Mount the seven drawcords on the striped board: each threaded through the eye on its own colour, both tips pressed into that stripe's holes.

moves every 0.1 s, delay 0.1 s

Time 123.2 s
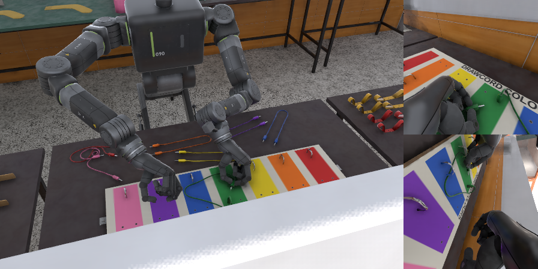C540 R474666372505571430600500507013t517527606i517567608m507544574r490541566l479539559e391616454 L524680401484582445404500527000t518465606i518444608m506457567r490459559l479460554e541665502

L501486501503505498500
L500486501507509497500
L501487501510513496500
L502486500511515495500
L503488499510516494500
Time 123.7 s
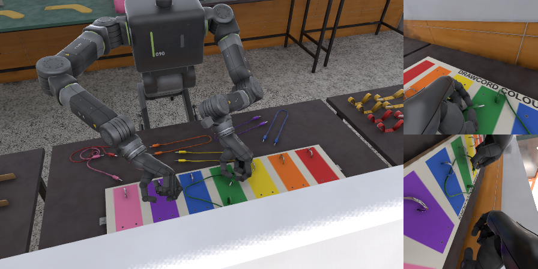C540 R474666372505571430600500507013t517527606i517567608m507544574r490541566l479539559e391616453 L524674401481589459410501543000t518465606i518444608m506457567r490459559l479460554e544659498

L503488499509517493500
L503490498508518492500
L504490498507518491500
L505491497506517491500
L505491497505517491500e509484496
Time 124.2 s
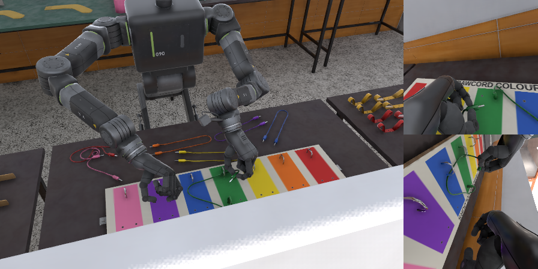C540 R474666372505571430600500507013t517527606i517567608m507544574r490541566l479539559e391616454 L526670400485596477427505568000t518465606i518444608m506457567r490459559l479460554e547652496

L505492496505518492500e509485496
L505491497504518491500e508486496
L505492497504518491500
R500498501 L504492496504518491500
L505492496504518491500
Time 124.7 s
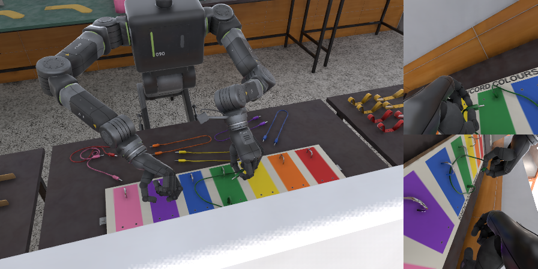C540 R474666372505571430600500507013t517527606i517567608m507544574r490541566l479539559e391616453 L528667398494599488450508586000t518465606i518444608m506457567r490459559l479460554e551647494

L505493496504518491500
L505493497503517491500
L505493497503518491500
L505492496502518490500
L504493496501518491500
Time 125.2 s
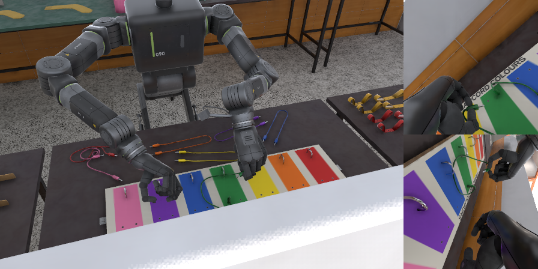C540 R474666372505571430600500507013t517527606i517567608m507544574r490541566l479539559e391616454 L531664396508600495480507598000t518465606i518444608m506457567r490459559l479460554e553641493

L503493497500518491500i501504498m500499500
L504494497500518491500i501503498
L504494496499518491500
L504494496499518491500t499497499
L504494497498518491500r499499500
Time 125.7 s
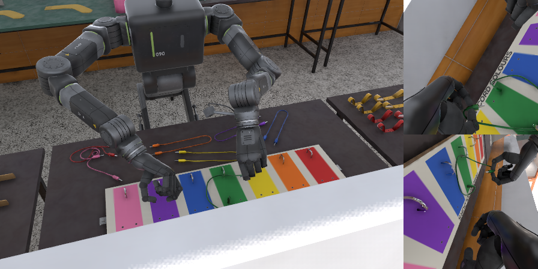C540 R474666372505571430600500507013t517527606i517567608m507544574r490541566l479539559e391616454 L533661393523597490516507598000t518465606i519444608m506456567r490459559l479460554e555637492

L503494497497518491500m500500499r499499499
L503495497497519491500i500504498
L503495497497519492500i500503498
L503495498496518492500
L503495498495518492500
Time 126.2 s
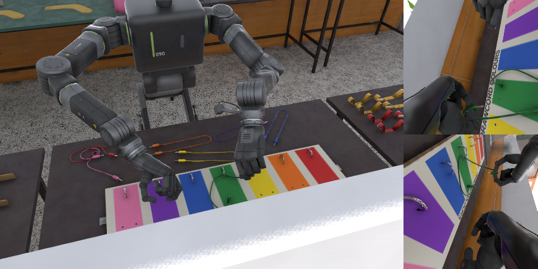C540 R474666372505571430600500507013t517527606i517567608m507544574r490541566l479539559e391616454 L535659391531592478545506589000t517465607i519444608m506456566r490458559l479460554e557636493

L503496498495519492500
L503496497495519493500m500500501
L503497497495518493500t501496498i501504498
L502497498495518493500m500500499l500499499
L502499499494518493500t501495497m500500498r500499499
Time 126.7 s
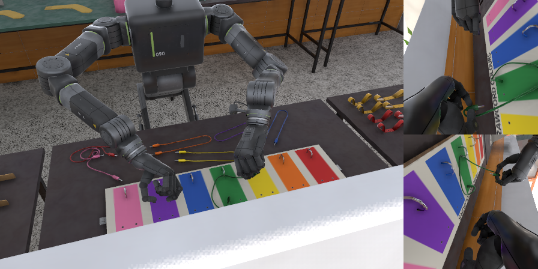C540 R474666372505571430600500507013t517527606i517567608m507544574r490541566l479539559e391616454 L536657388533585460571505570000t517465607i519444608m506456567r490458559l479460554e560636495

L501500499493519494500t500497498i500503498
L501502500493519494500m499500500e505502504
L501503501493518494500m500500501
L500506503492518495500t501496498i501504498
L498510504491518497500t501496499i501503499
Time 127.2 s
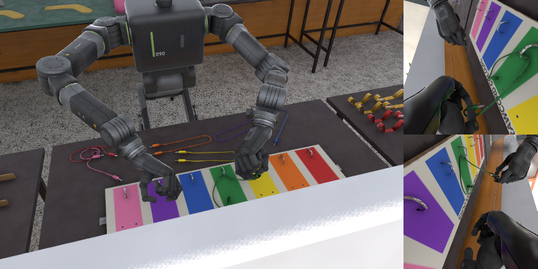C540 R474666372505571429600500507013t517527606i517567608m507544574r490541566l479539559e391616454 L536658387527576441590502543000t517465606i519444608m506456565r490458558l478459553e563637497

L498512504490518497500
L498512504490518497500t500497499r500501501
L497513504490518498500m500500501l501501501
L496513504490518498500i500503498
L492514502491517498500
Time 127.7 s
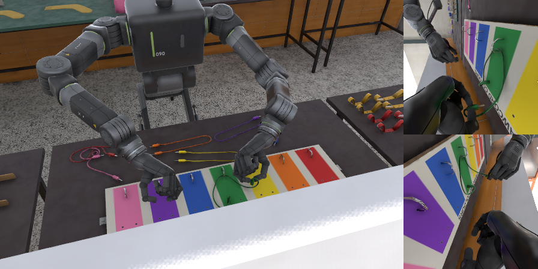C540 R474666372505571430600500507013t517527606i517567608m507544574r490541566l479539559e391616454 L534665388506562422599503510000t518464606i519444608m506456566r490459559l479460554e563646501

L488514499493514498500
L486515496495509498500
L486516495
L490513496
L495507499
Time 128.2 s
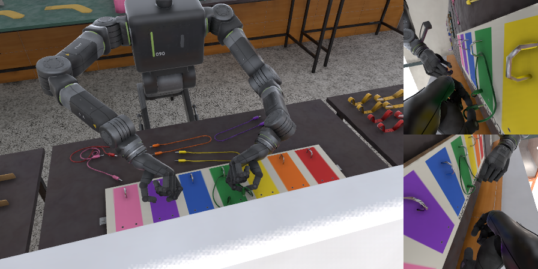C540 R474666372505571430600500507013t517527606i517567608m507544574r490541566l479539559e391616454 L528672386496556417600500496000t518464606i519444608m507456567r490459559l479460554e558649499

hold
hold
hold
L500499501500501500500
L500499501501501502500
L500499502501500504500
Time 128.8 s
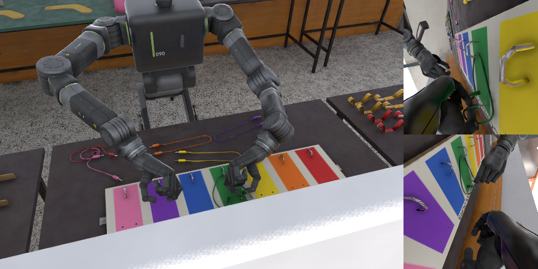C540 R474666372505571429600500507013t517527606i517567608m507544574r490541566l479539559e391616454 L528674385496556417600500495000t518464606i519444608m507456567r490459559l479460554e556649499

L501501502501500505500
L501503502
L500504502
L500504502
L500503501
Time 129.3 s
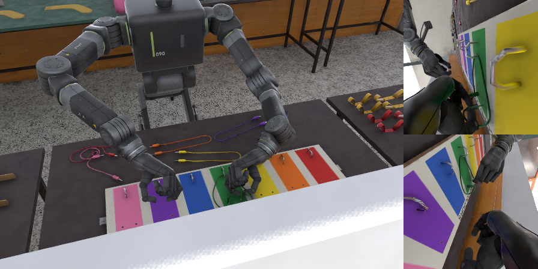C540 R474666372505571430600500507013t517527606i517567608m507544574r490541566l479539559e391616454 L528675386493557418600506495000t518464606i519444608m507456567r490459559l479460554e555650498

hold
hold
hold
L500502501501500500500t500495497i501505497
L501504501502500500500t501491495i502509495
L501506501503500500500t502486492i503513492m500500499r500499499l500499499
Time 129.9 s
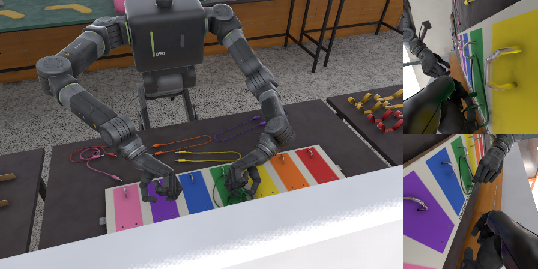C540 R474666372505571430600500507013t517527606i517567608m507544574r490541566l479539559e391616454 L528676386493557418600506495000t517464606i518443608m507456567r490459559l479460554e555650498

L501507501503500500500t502484491i503516490m500500498r500499498l500499498
L502508502503500500500t503482490i504518489m500500497
L502510502503500500500t503481488i504519486r500499498
L502508501t504480488i505520485m500499498l500500499
Li505521485
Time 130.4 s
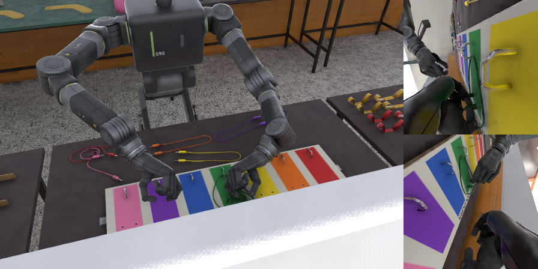C540 R474666372505571429600500507013t517527606i517567608m507544574r490541566l479539559e391616454 L528679386492561421600506495000t516463605i518443608m507456564r490457557l478459552e553649497

L502504501
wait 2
L501502501
L500500501500501500500t503485492i503516489
L500499501t501495498i501506497
Lt500501500i500499500
Lt499502500
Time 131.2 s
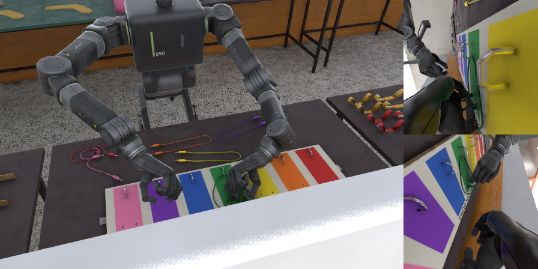C540 R474666372505571430600500507013t517527606i517567608m507544574r490541566l479539559e391616453 L528679386492561421600507495000t517463606i519443609m507455563r490457556l478459551e553648496

Lt500502500i500498500
Lt500503500i499497500
Lt500506501i499493500m500501502r500501501l500501501
Lt501506501i499492499m500501505r500502504l500501504
Li499496500m500502507l500501503
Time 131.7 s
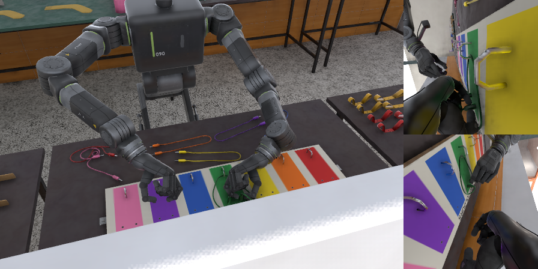C540 R474666372505571430600500507013t517527606i517567608m507544574r490541566l479539559e391616454 L528679386492561422600507495007t516468606i518437608m507455564r490458557l478459552e553648496

Li500499500m500501507r500503504l501501506
L500497503i500501500m500500506r500501505
L501491511l501501504
R499499503500501500500 L502483520r500499503l500500502
R491498510501505499500 L502469524501499501500m500500501r500500502e528502518
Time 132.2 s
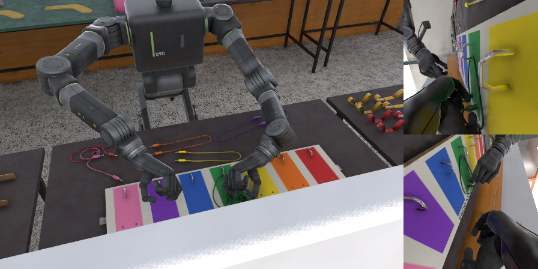C540 R474666372505571430600500507013t517527606i517567608m507544574r490541566l479539559e391616454 L528678387492561421600506494011t517471606i517435608m507456573r490460564l479461558e555649498

R481497518502510499500 L498459522502497503500e526494514
R470496525502514499500 L489463522504493506500r500500501
R465497530502517498500 L480477524507490510500
R463498531503519498500 L476491525508488512500
R464497530503519498500 L477496523509486513500
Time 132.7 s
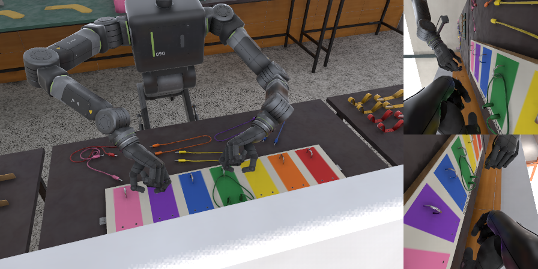C540 R461665383492573432599498486013t517527606i517567608m507544574r490541566l479539559e375612459 L523663399494566425599516506011t517471606i517435608m507457574r490460566l478461559e568651508

R464495530503519498500 L478499521509486513500
R464496530503519498500 L478499521509487514500
R464496530503520498500 L479499521508487513500
R465497529503520499500 L480499520508486513500
R465497529503519499500 L480499519509486513500
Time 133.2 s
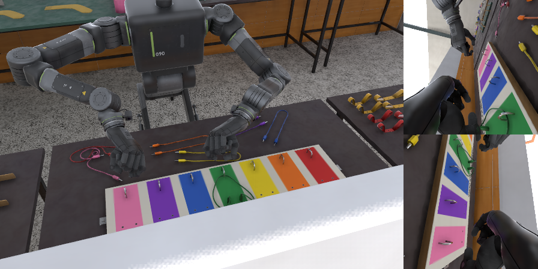C540 R443664396475576440590496457013t517527606i517567608m507544574r490541566l479539559e363614467 L513663409495574433590533529011t517471606i517435608m507457574r490460566l478461559e570655513

R465497530503519499500e482498516 L480499519509487513500t500501500i500499500
R465497530503519498500e482497517 L480499519509487513500
R465497530503520498500 L481499519509486513500
R465498530504519499500 L481499519509486513500
R464497530504519499500 L481499519509486513500
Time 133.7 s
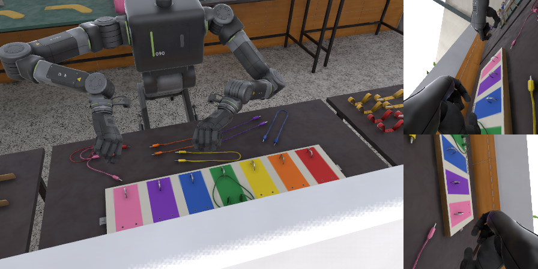C540 R425663411461580454571495430013t517527606i517567608m507544574r490541566l479539559e353614475 L503663418492582443571545555012t517472606i517434608m507456574r490460566l478461559e566663516

R463497531504519499500 L481499518508487512500
R463497531504520499500 L482500518508487512500
R465497530503519499500 L482500519509486512500
R468497528503517499500 L482500519509486513500
R474497523503513499500 L481499519509487513500
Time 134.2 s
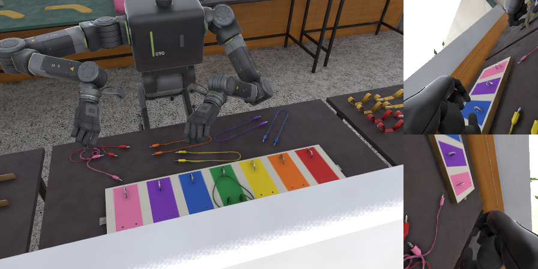C540 R406661426451583473545497411013t517527606i517567608m507544574r490541566l479539559e344615486 L493664427486587453545548575012t517472606i517434608m507456574r490460566l478461559e555673518

R481498517502510500500 L481499519509487512500
R491499509 L481499519509487512500e480509499
R497499504501502500500 L481499519508486512500t500501500e490502496
L481499520508486512500e495498493
L480499521509487512500e494496491
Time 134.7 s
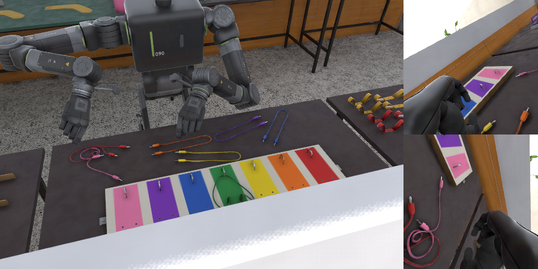C540 R397661433449584483531500405013t517527606i517567608m507544574r490541566l479539559e340615492 L481664438475589462512542590012t517472606i517434608m507456574r490460566l478461559e544679518

L478500521509487513500e493495490
L478499521509487513500e490495489
L478501522509487512500e481502494
L478504522509487512500i500499500e471509501
L478516521508488511500e471516513
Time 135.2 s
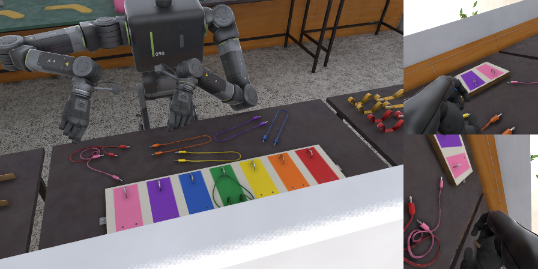C540 R397661433449584483531500405013t517527606i517567608m507544574r490541566l479539559e340615492 L471664447464588468486529595013t517473606i517434608m507456574r490460566l478461559e540678515

L482528518506490509500e480519521
L490534512504494505500
L497533506
L500521501
hold
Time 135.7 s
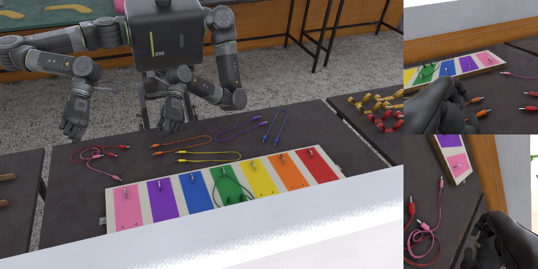C540 R397661433449584483532500405013t517527606i517567608m507544574r490541566l479539559e340615492 L463677454457585470469517594013t517473606i517433608m507456574r490460566l478461559e532686524

hold
L501499501
hold
L498501498t500498499i500502499
L492505493500500501500t501496499i501504499m500500499r500500498l501500499
L489509490t500499500i500501500m500500501r500499500l501500500
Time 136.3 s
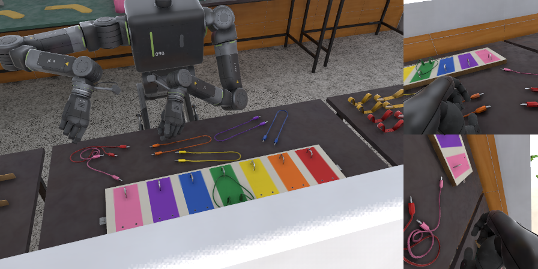C540 R397661433449584483532500405013t517527606i517567608m507544574r490541566l479539559e340615492 L463679454458586470470517594013t517473606i517433608m507456574r490460566l478461559e533687525

L490512491t500498499i500502499m500500499r500500499l500500499
L494512495t500500501i500500501m500500501r500500501l500500501
L498512499t500501500i500502500
L500509500t501498499i501504499m500500499r500500499l500500499
L501505501t500500501i500501500m500500501r500500501l500501500
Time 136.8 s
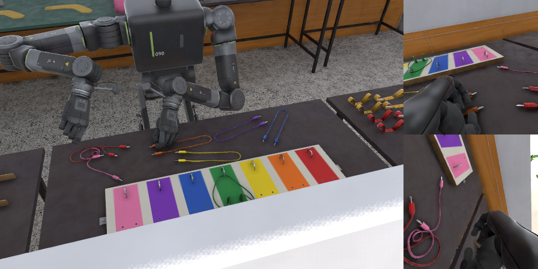C540 R397661433449584483531500405013t517527606i517567608m507544574r490541566l479539559e340615492 L459686450457585471469517594009t517470606i518436608m507457574r490460566l479461560e530688526

Lt500500501i500499501l500501500e502499499
Lr500500501l500500501
Lt500496500i500505500
Lt500495500
hold
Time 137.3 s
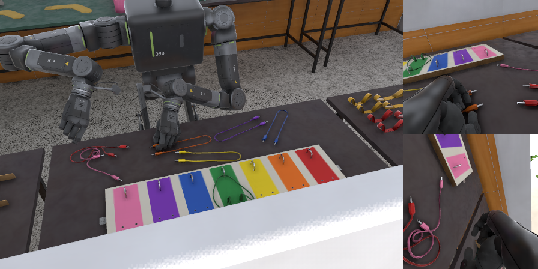C540 R397661433449584483532500405013t517527606i517567608m507544574r490541566l479539559e340615492 L459687450457585471469517594008t518469607i518437608m507457575r490460566l478461560e531688526

Li501505500
Li501505500
Lt500499500i501505500
Lt500501499i500501499m500500499
Lt500498498i500502498m500500498r500500498l501500499
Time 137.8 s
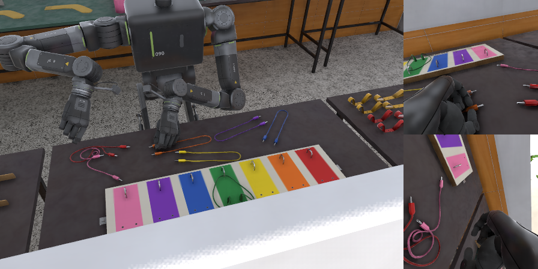C540 R397661433449584483532500405013t517527606i517567608m507544574r490541566l479539559e340615492 L459687450457585470469517594000t518466607i519444609m507457575r490460566l478461560e531688526

Lt501495496i501504496m500500497r500500497l501500497
Lm500500497
Lt500493497i501506497m500500497r500500497l501500497
Lm500500497r500500497l501500497
Lm500500497r500500497
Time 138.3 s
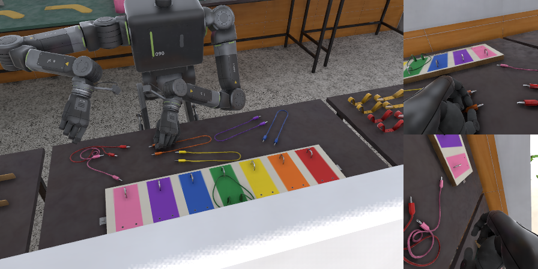C540 R397661433449584483532500405013t517527606i517567608m507544574r490541566l479539559e340615492 L459687450457585471469517594000t518465606i519444608m507456571r490460563l479461556e531688526

Lm500500497r500500497l500500498
Lm500500497r500500497l500500498
hold
Lt501494497m500500497r499499498l500499498
hold
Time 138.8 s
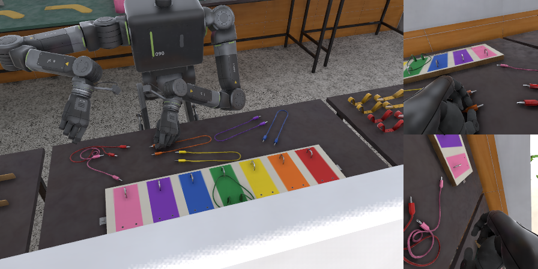C540 R397661433449584483532500405013t517527606i517567608m507544574r490541566l479539559e340615492 L459687450457585471469517594000t518465606i519444608m507456566r491460558l479461553e531688526

L501498500499499500500
L500497499m500499498r500499499l500499499
L500496499
L500494500
L500489500r500499499l500499499
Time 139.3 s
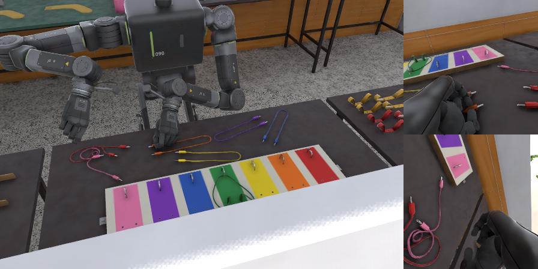C540 R397661433449584483532500405013t517527606i517567608m507544574r490541566l479539559e340615492 L459686449457585469469518593001t518465606i519444608m507455563r490459557l478459551e530688526

L501482501
L503475501
L507471503501501499500r500498499
L517470506502503497500e508489483
R504499501 L529473508503505495500e521485483
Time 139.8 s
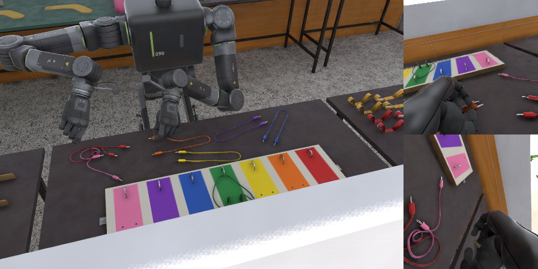C540 R397661433449584483531500405013t517527606i517567608m507544574r490541566l479539559e340615492 L461674451458586471470517594001t518465606i519444608m507455563r490457555l478458550e530684520

R517501502 L537476510504507493500e539477480
R531504504500500501500e520496469 L541477511505508493500e551468478
R542506504e530496459 L543478511505508493500e548468484
R547506504e536498455 L543478512505508493500e540474492
R548507505e540501457 L541478512505508493500
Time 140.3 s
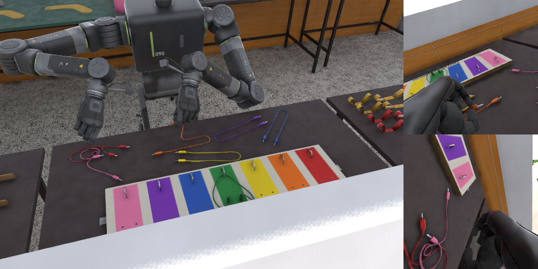C540 R410663434448584483532500405013t517527606i517567608m507544574r490541566l479539559e347614481 L479664456465592481483513598001t518465606i519444608m507455563r490457555l478458550e548674513

R547507506e544502460 L541478513505508493500
R547506506e547503463 L542477513505508492500
R548507506e550505466 L542478512505508492500e541468503
R548507506e551504471 L542478511505508493500e549456507
R549506506e554494474 L541478512505508493500e549453514
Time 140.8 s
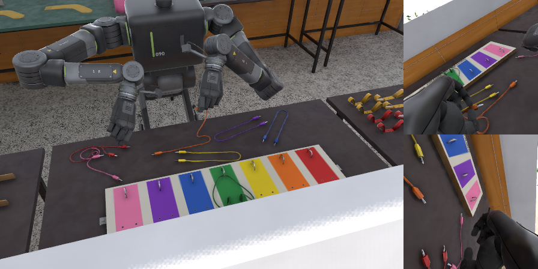C540 R433667437448584483531500405013t517527606i517567608m507544574r490541566l479539559e370615462 L500654462475597493498506600001t518465606i519444608m507455563r490457555l478458550e564662513

R548507507e557482478 L536481512504507494500e539461516
R547506506e559474483 L527484509503505496500e526474514
R545509505500500500500e557476488 L516491505502503498500
R540513504e552483493
R526520503e538491497 L500499501
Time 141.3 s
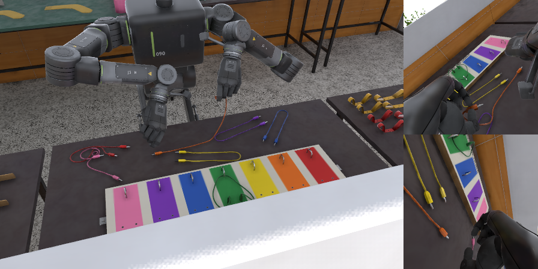C540 R457672440448584483531500405013t517527606i517567608m507544574r490541566l479539559e399607452 L514647467482598501507501600001t518465606i519444608m507455563r490457555l478458550e581646520

R511523502e522501499
R502516501
R499507501
hold
hold
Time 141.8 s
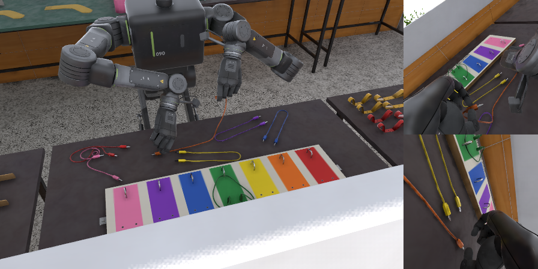C540 R462679440448584483531500405013t517527606i517567608m507544574r490541566l479539559e410606451 L514647467482598501507500600001t518465606i519444608m507455563r490457555l478458550e582646520

hold
hold
hold
R499498500 L499499500
hold
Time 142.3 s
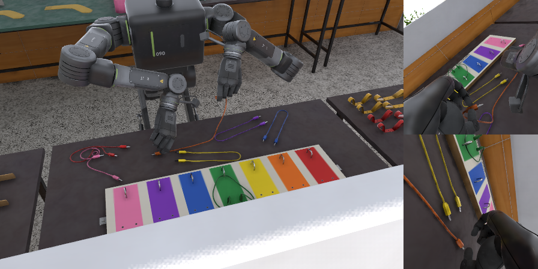C540 R462679440448584483531500405013t517527606i517567608m507544574r490541566l479539559e410607451 L514647467482598501507500600001t518465606i519444608m507455563r490457555l478458550e582646520

hold
R499499501
hold
hold
Lt500494498i501507496
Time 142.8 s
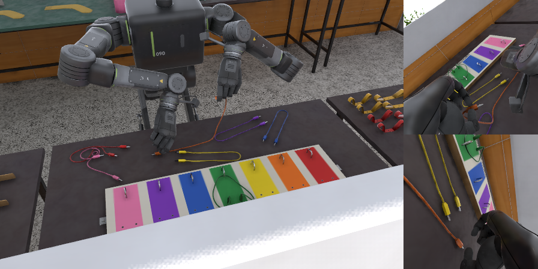C540 R462679440448584483531500405013t517527606i517567608m507544574r490541566l479539559e409606451 L514647466482598501507500600001t518465606i519444608m507455563r490457555l478458550e581646520

hold
R499504500500501500500t500501500 L499499501
R499512500500502500500t500503499i500497499m500500499r500500499l500500499
R499517500500503500500t500502500i500498500m499500500r500499500l501500500
R499516500i500499500
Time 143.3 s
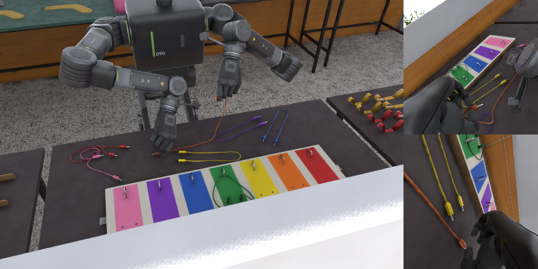C540 R462682440448584484530500405011t517529606i517566607m507544574r490541566l478539559e410608451 L514647467482598501507501600001t518466607i519445608m507455563r490457555l478458550e581646520

R499511501t500503499i500497499m500500499r500500498l500501499
R499505501t500499500i500499500m500500501r500501500l500500501
Rt500501499i500497499m500500499r500500499l500500499
Rt500499500i500500501m500500501r500500501l500500501
Rt500503499i500498499m500500499r500500499l500500499
Rt500503501i500496501m500500501r500500501l500500501
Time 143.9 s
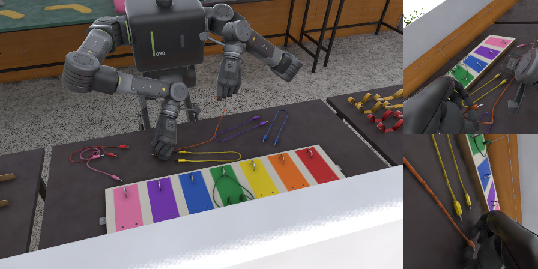C540 R462686440447584485528500404008t517530606i518563607m506543573r490540565l479539559e411612451 L514647467482598501507501600001t518466607i519445608m507455563r490457555l478458550e581646520

Rt500504501
Ri500496501
Rt500502500i500495500
Rt500502500i501495500
Rt500501500i500497500
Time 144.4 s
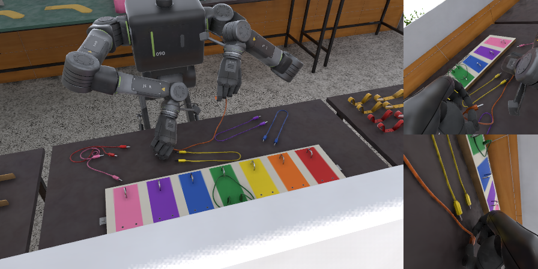C540 R462686440447584485528500404002t517534607i518559608m506543574r490540566l478539560e411612451 L514647467482598501507500600001t518466607i519445608m507455563r490457555l478458550e581646520

Rt501500499i501498498r500500499
Rt501503497i501496497m500500498r500500497l501501498
Rt501505496i501495496m500500497
Rt500505497m500500497r500500497l501500497
Rt501506498i501494498m500500497r500500497l500500497
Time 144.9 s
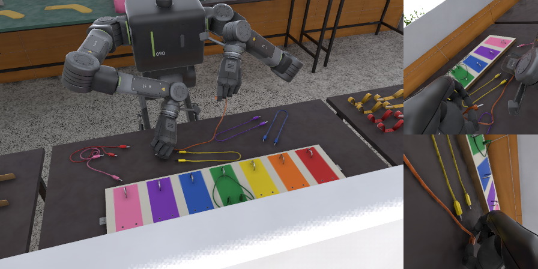C540 R462686440447584485528500404000t518535605i519556607m506543572r490540564l479540558e411612451 L514647467482598501507500600001t518466607i519445608m507455563r490457555l478458550e581646520

Rt500504499i501496499m500500497r500500497
Rt500502500i500497500m500500497r500500497l500500498
Ri500498499m500500497r500501497l500501498
Rr500501498
Rm500501498
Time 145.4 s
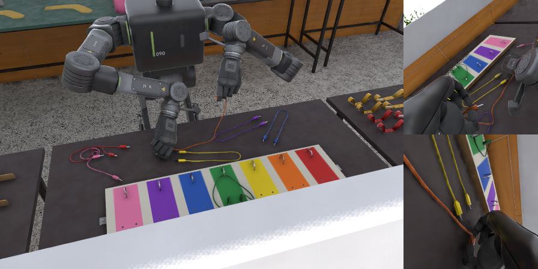C540 R462686440447584485528500404000t518535606i518557608m506543567r490541559l479540554e411612451 L514647467482598501507500600001t518466607i519445608m507455563r490457555l478458550e581646520

Rm500501500r499501500 L500499501500500499500
R500498501 L503499502499502496500
R500497501 L507500504498505492500
R500496500 L510501506498508488500
R500495500499499500500 L512502508498509486500
